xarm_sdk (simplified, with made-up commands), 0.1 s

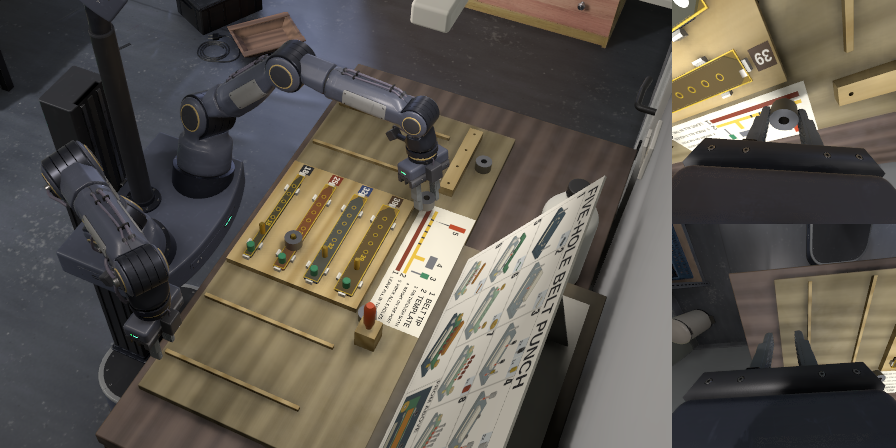R 385 -480 196, 0 0 -100, 0 100 0, 30. L 660 154 77, 20 -9 -98, 45 89 1, 39. Base. Camera 1013 -1100 1524, -27 58 -77, 91 42 1
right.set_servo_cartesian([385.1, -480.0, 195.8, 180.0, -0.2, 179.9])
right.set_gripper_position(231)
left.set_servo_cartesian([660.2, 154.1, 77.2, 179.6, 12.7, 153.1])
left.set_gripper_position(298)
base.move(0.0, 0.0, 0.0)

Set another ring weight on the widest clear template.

right.set_servo_cartesian([385.1, -480.1, 195.7, 180.0, -0.2, 179.9])
left.set_servo_cartesian([649.3, 119.7, 94.9, 179.7, 12.6, 150.9])
left.set_gripper_position(262)
base.move(-0.2, 0.2, 0.0)
